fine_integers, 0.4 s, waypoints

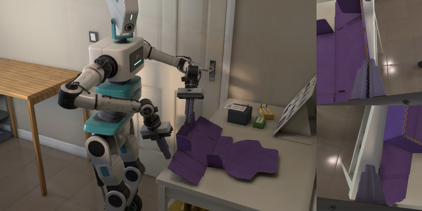R 416 -371 905, 31 20 -93, 95 -7 30, 0. L 450 -115 959, 6 -56 -82, -99 6 -12, 3. Base. Camera 758 -1633 1694, -27 88 -39, 96 29 0
41635,-37140,90478,21735,20997,5673,0,44961,-11473,95906,18155,-20098,6844,255,0,0,0

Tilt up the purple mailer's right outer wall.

44770,-37958,89100,21871,21497,7024,0,45039,-11456,95843,18191,-20124,6801,0,13,-5,2
